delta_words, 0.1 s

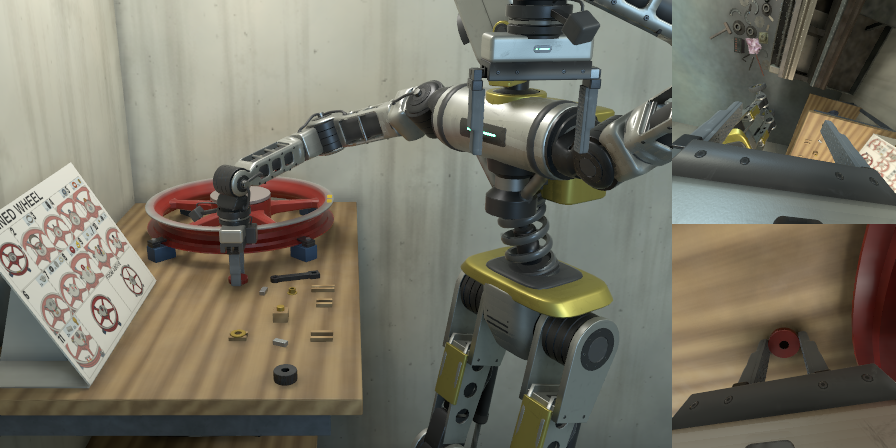R -217 603 1441, 0 100 0, 2 0 100, 41. L 218 183 820, 0 100 0, -100 0 -3, 110. Base. Camera 616, 0 32 95, 100 1 0

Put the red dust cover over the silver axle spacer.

R up 17 close 40 B500500500
